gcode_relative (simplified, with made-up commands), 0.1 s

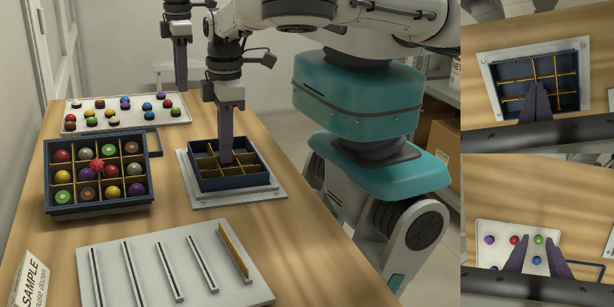R 323 -333 88, 0 0 -100, 14 99 0, 37. L 334 3 41, 0 0 -100, 15 99 0, 1. Base. Camera 647 807 475, -33 -83 -45, -93 37 0

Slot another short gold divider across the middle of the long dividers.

T2 G91 G1 X0.0 Y0.0 Z-0.9 A0.0 B0.0 C0.0 S0.0
